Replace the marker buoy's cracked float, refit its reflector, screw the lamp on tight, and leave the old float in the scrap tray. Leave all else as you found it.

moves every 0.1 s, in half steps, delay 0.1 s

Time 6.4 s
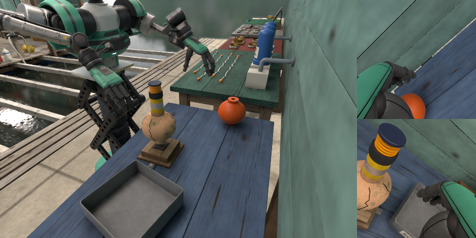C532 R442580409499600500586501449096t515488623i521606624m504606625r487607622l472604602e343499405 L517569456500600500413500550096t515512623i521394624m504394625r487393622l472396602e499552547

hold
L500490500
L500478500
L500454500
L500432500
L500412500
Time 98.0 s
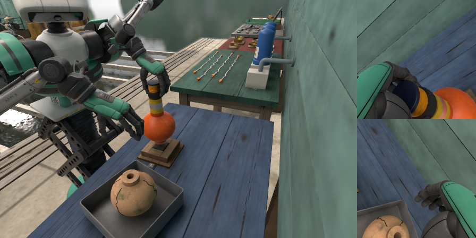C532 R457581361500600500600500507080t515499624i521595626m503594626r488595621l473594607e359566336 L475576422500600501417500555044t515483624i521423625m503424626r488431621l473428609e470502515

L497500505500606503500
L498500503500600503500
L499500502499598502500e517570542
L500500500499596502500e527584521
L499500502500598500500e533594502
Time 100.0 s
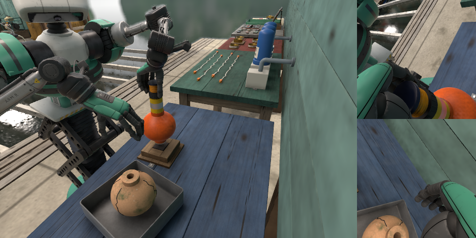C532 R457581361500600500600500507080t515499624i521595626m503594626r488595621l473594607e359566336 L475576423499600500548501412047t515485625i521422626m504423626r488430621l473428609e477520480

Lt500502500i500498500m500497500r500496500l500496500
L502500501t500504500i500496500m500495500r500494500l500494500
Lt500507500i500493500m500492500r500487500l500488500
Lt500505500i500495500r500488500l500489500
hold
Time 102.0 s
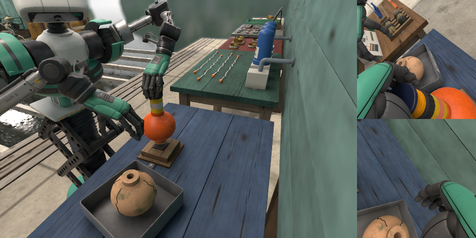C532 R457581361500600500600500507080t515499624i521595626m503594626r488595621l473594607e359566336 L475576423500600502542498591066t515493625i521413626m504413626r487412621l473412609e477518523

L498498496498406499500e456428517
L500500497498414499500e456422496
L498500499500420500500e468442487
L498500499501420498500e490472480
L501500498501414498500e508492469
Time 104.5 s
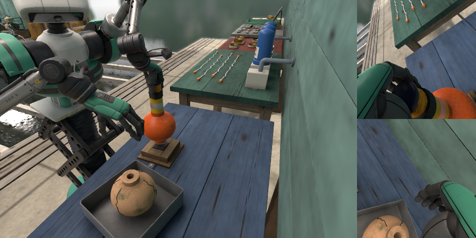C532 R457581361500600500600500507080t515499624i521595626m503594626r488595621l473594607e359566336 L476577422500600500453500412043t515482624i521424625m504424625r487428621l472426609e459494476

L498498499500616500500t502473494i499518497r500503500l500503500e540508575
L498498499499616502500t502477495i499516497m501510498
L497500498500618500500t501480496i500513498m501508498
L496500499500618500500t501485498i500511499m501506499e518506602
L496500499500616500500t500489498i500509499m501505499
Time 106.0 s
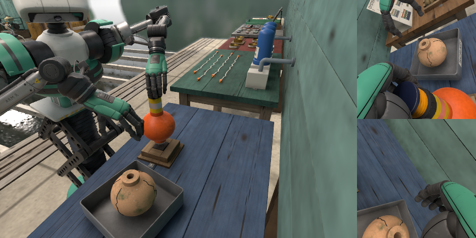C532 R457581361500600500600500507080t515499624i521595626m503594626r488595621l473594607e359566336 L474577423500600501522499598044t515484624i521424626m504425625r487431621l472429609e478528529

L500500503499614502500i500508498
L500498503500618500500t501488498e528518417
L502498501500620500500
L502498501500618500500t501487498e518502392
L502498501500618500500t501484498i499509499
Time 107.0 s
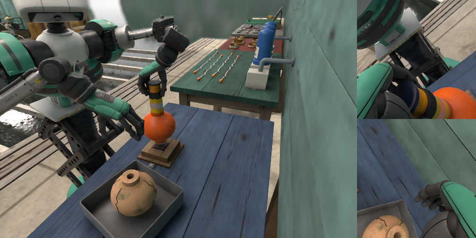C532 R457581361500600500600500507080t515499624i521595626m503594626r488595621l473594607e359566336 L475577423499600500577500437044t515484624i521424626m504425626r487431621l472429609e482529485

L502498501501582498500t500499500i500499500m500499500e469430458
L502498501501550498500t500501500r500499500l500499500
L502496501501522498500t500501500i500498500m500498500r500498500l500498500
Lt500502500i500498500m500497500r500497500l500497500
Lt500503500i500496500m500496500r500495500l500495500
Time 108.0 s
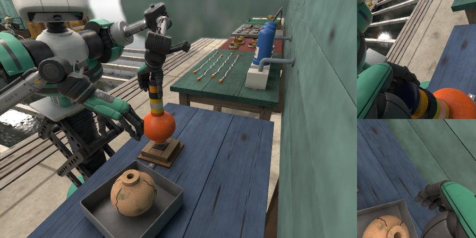C532 R457581361500600500600500507080t515499624i521595626m503594626r488595621l473594607e359566336 L476576423500600501546501411063t515492625i522415626m504414626r487415622l472413610e477520479

L499500502500458500500e503498512
L499500502498426499500r500498500
L499500502498402499500e513500551
L498500503500390500500
L498498503500386500500e511496584
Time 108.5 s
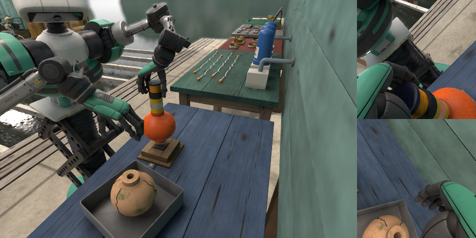C532 R457581361500600500600500507080t515499624i521595626m503594626r488595621l473594607e359566336 L475577423501600501590500457066t515494625i522413626m504413626r487412622l473412610e480520489

L496498502498384499500e511504599
L494498501498384499500
L494500501497384500500
L497498500497384500500e483490606
Re498492499 L498498499498384499500
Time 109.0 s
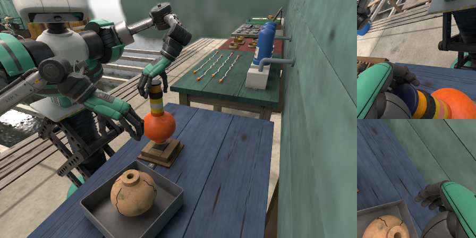C532 R457581361500600500600500507080t515499624i521595626m503594626r488595621l473594607e359566336 L475577424501600501584499554066t515494625i522413626m504413626r487412622l473412610e480520514

L497498498498384499500e470482587
L497498498498390499500
L497500498498396499500
L500498497497404498500
L498498499497412498500e454424506
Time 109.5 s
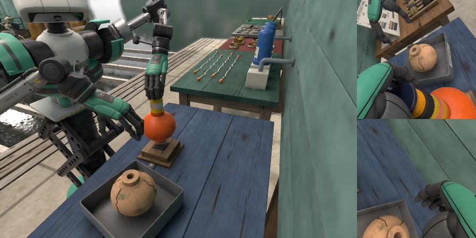C532 R457581361500600500600500507080t515499624i521595626m503594626r488595621l473594607e359566336 L474577423500600501506499600066t515494625i522413626m504413626r487412622l473412610e472512528

L498498499498418499500e462432488
L498500499500418500500e479456478
L500502497500416500500e502486470
L502500497501412498500e519502460
L502498497501402498500e530512438
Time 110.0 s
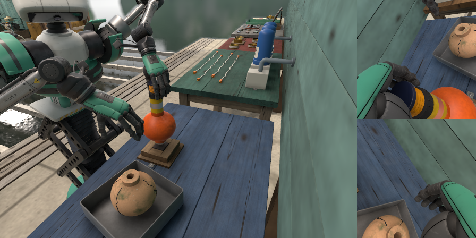C532 R457581361500600500600500507080t515499624i521595626m503594626r488595621l473594607e359565336 L474577423500600501438499579066t515494625i522413626m504413626r487412622l473412610e468503523

L502498497498392499500
L502498497498386499500
L502498497501384498500
L501500498501382498500
L502500501501384498500t500499500m500502500r500502500e480486390
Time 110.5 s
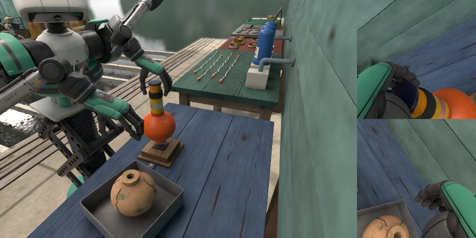C532 R457581361500600500600500507080t515499624i521595626m503594626r488595621l473594607e359566336 L475576422500600500400500493066t515494625i522413626m504413626r487412622l473412610e469498498

L502500501502400501500t500493500i499506500m500507500r500507500l500504500
L499500502502420501500t500489500i499510500m500512500r500512500l500509500
L499502502502452501500t500489500i500510500m500511500r500511500
L499502502t500497500i500504500m500506500r500505500l499504498
L497502500500516500500t500502500i500500499m500500499r500502500l499499499
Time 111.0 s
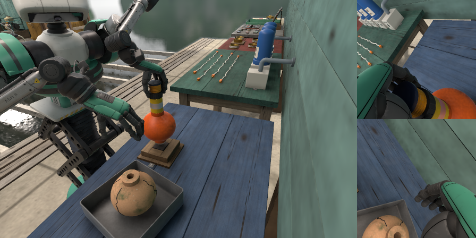C532 R457581361500600500600500507080t515499624i521595626m503594626r488595621l473594607e359566336 L476577422500600501421501439047t515484625i521422626m504423626r487425622l473422610e467498485

L496502499500546500500t501490499i500506499m500504499r500504500l500504500e502492528
L496500499500576500500t502475495i500514498m501508498l500505500
L497498500500600503500t503464489i499521496m501512497e512498583
L497500500500612503500t502469491i499519496m501511497
L497500500499616502500t501472492m501513497r500503500l500503500
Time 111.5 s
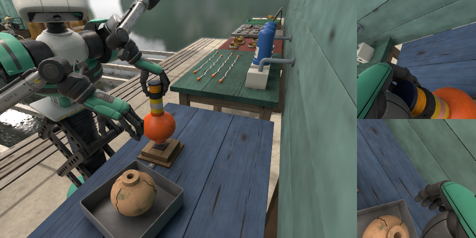C532 R457581361500600500600500507080t515499624i521595626m503594626r488595621l473594607e359565336 L475577422500600501400500502043t516481624i521423625m504423625r487429622l472426609e469498500

L494500501499616502500t501476494i500516497m501512497e518544619
L494500501499614502500t500481496i500514498m501509499
L494500501502610501500t500486497i499511499m500508499e509558597
L496500502500604503500t500489498i499509499m500507499
L498500503500600503500t500492499i499508499e504552560
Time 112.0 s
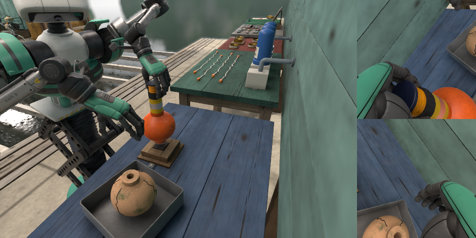C532 R457581361500600500600500507080t515499624i521595626m503594626r488595621l473594607e359566336 L474577422501600501439500579044t515482624i521423626m503423626r487432622l472429609e472509522

L498500503499596502500t500492499i500507499m501506499
L499500502500594500500e522572518
L499498502500598500500e532588496
L500500503502604501500i500505499m501504499
L500500503500610503500
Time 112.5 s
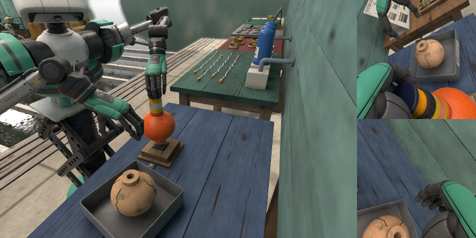C532 R457581361500600500600500507080t515499624i521595626m503594626r488595621l473594607e359566336 L474577423500600501518499598045t515484625i521424625m504425626r487432622l472429609e476525530

L499498502499614502500t501488498i499505499
L499498502499616502500t501487498i499506499m500505499
L500498500500616500500t501485498i499507499e523512403
L500498500500616500500t500485497i500508499
L500498500501618498500e507496390
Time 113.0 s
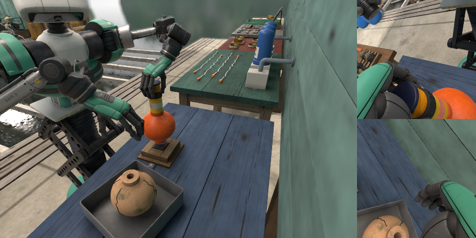C532 R457581361500600500600500507080t515499624i521595626m503594626r488595621l473594607e359565336 L475577424500600500595500530044t516484625i521424625m503425626r487432622l472429609e484534508

L502498501501618498500m501506499e499488391
L503498500501616498500e492484398
L501498498501616498500e483470410
L501498498501614498500t500487498i499507499m500505499e475448421
L501496498502600497500t500495500i500503500m500502500e471434440
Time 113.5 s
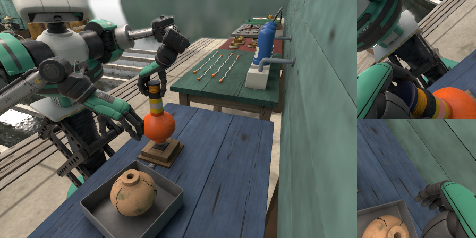C532 R457581361500600500600500507080t515499624i521595626m503594626r488595621l473594607e359566336 L475577423498600499576501435044t516484624i521424625m504425626r487432622l472429609e482529485

L503496500502580497500t499500500i500499500m500499500e469434461
L502496501502548497500t499501500i500499500m500499500r500499500l500499500
L502498501501520496500t499501500i500498500m500498500r500497500l500497500
L502500501500504497500t499502500i500498500m500497500r500496500l500496500
Lt499504500i500496500m500495500r500494500l500494500
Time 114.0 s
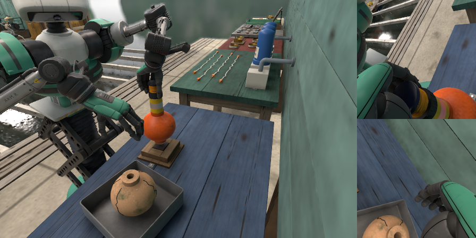C532 R457581361500600500600500507080t515499624i521595626m503594626r488595621l473594607e358565336 L475577423500600500546501411050t516487625i522422626m504422626r487429622l472426609e478521479

Lt499507500i500493500m500492500r500487500l500487500
Lt499505500r500487500l501490500
Lt499502500
Lm500499499l500497500
L499500502500482500500t500501500i499498500m500498499r500497500l500498500e499494504
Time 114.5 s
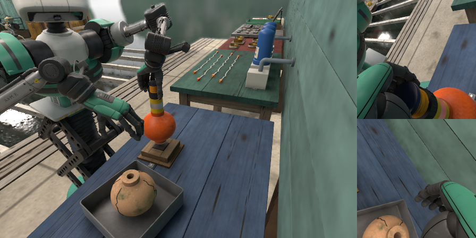C532 R457581361500600500600500507080t515499624i521595626m503594626r488595621l473594607e358565336 L475577423500600500546500411063t515492625i522415626m504414626r487415622l473414609e478520480

L499500502500458500500l500498500
L500498503500426500500l500498500
L498498503500402500500i500499500e514504552
L497500505500386500500
L497500505498382499500e513496585
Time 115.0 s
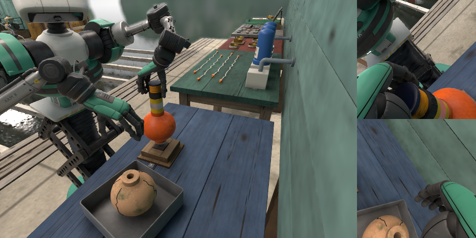C532 R457581361500600500600500507080t515499624i521595626m503594626r488595621l473594607e359566336 L475577423500600501586500449066t515493625i521413626m504413625r487412622l473412609e479521485

L495500504498382499500e511508601
L494498501498382499500
L496498499500382500500e494502609
L496498499498382499500e482488605
L496498499498382499500e472478598
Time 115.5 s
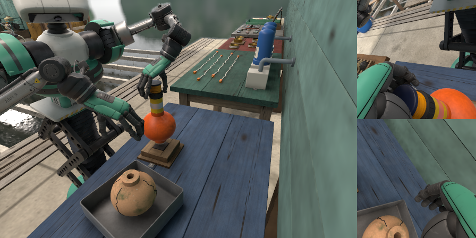C532 R457581361500600500600500507080t515499624i521595626m503594626r488595621l473594607e359566336 L474577424501600502583498556066t515493625i521413626m504413625r487412622l473412610e480520514

L494500498498382499500e463464587
L497500498497388500500
L498498496497398498500e453436538
L498498496498406499500
L498498496498414499500e436398484
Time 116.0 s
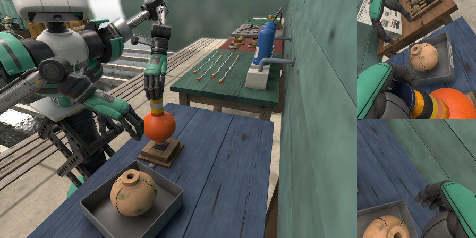C532 R457581361500600500600500507080t515499624i521595626m503594626r488595621l473594607e359566336 L474577423500600501503499600066t515493625i521413626m504413625r487412622l473412610e469507527

L498500499498420499500e436402466
L500500500501424498500e449426461
L500500497501420498500e475458463
L501500498501416498500e499486460
L503498495498410499500e519502452
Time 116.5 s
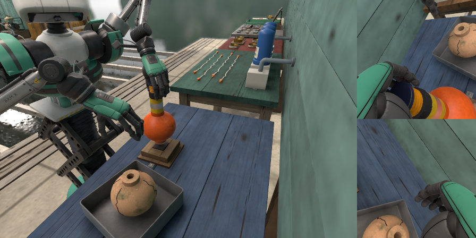C532 R457581361500600500600500507080t515499624i521595626m503594626r488595621l473594607e359566336 L473577422500600501438499579066t515493625i521413626m504413625r487412622l473412610e460492519

L503498495498398499500e535516434
L503500495498388499500e540524413
L502500497501384498500
L504500498500382500500
L503500500500382500500
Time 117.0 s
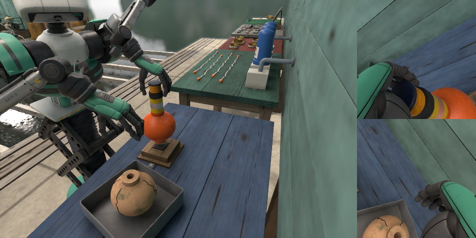C532 R457581361500600500600500507080t515499624i521595626m503594626r488595621l473594607e359566336 L475577422500600500400500496066t515493625i521413626m504413625r487412622l473412610e465494497

L502500501500382500500
L502500504502382501500e487512412
L502500504502380501500
L502500504500380500500
L500502503500390500500t500496500i500503500m500504500r500504500l499502500e501524454
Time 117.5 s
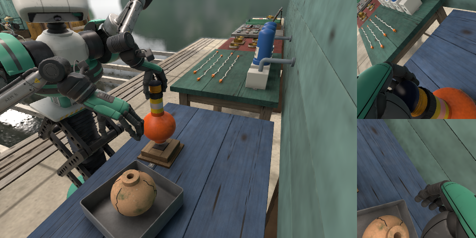C532 R457581361500600500600500507080t515499624i521595626m503594626r488595621l473594607e359566336 L475577422500600500453500412066t515493625i521413626m504413625r487412622l473412610e463498477

L500502503500410500500i500504500m500505500r500505500l499502500e476496461
L500500503500436500500t500496500i500504500m500505500r500505500l500501499e453474462
L503498502500468500500t500496500i500504500m500505500r500505500l500498499
L503500502i500505500m500505500r500505500l499497498
Lt500496500i500505500m500505500r500505500l499496498
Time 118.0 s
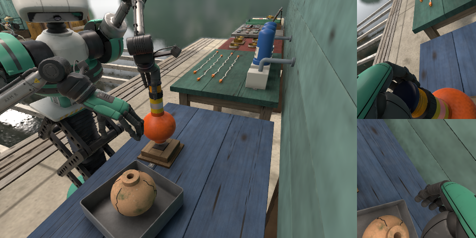C532 R457581361500600500600500507080t515499624i521595626m503594626r488595621l473594607e359565336 L476577423500600501499501400053t515488625i521419626m504420625r487420622l474418611e457496470

L502502501500510500500t500496500i500505500m500505500r500505500l499492498
L500500500500532500500t500496500i500505500m500505500r500505500e509502511
L498498499500558500500t500501500i500506500m500505500r500505500
L497500498499584502500i500503500m501500500r500505500e516496536
L498500496499602502500t499488498i500505499m501502499e520494548
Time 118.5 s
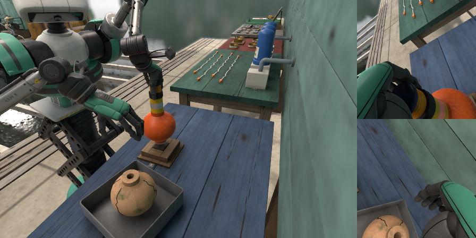C532 R457581361500600500600500507080t515499624i521595626m503594626r488595621l473594607e359566336 L476577423500600501464501407047t516487625i521425626m504425626r487428622l473410609e459495474

L498500496500610500500t501472494i500511497m500505498l500501500e532504562
L495498497500612500500t502461488i500519495m500510497
L494498498500612500500t502464489i499520495m500511497l500502500
L496498499500612500500i499522494m501514496r500502500l500502501
L494498501499610502500l500502501e518504599
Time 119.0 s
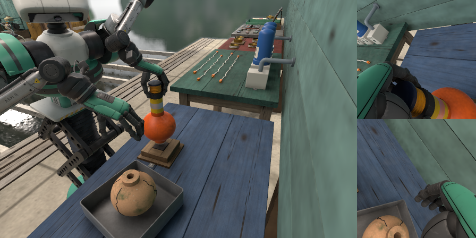C532 R457581361500600500600500507080t515499624i521595626m503594626r488595621l473594607e359566336 L475577422500600501403500478042t516481624i521424625m503424625r487430622l473412609e466495493

L494498501499610502500
L494498501499610502500t503465489i499522495l500499500
L495498504502610501500e520550613
L495498504500612503500e523574609
L495498504499610502500
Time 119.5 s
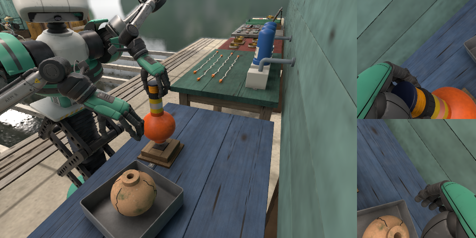C532 R457581361500600500600500507080t515499624i521595626m503594626r488595621l473594607e359566336 L474577422500600501427499568042t516482624i521424625m504424625r488432622l473413610e471505520

L499498504499602502500
L499498504500594503500
L499498502500592503500e519568526
L499498502499592502500
L500498503500596500500
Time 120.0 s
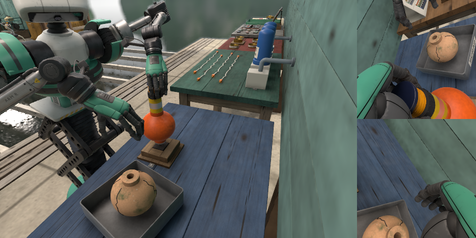C532 R457581361500600500600500507080t515499624i521595626m503594626r488595621l473594607e359565336 L474577423500600500502500600042t516482624i521425625m504424625r488432622l473413610e475523531

L502498504500602500500
L500498503502608501500
L500498503502610501500
L500498503500612500500e527516411
L502496501500612500500
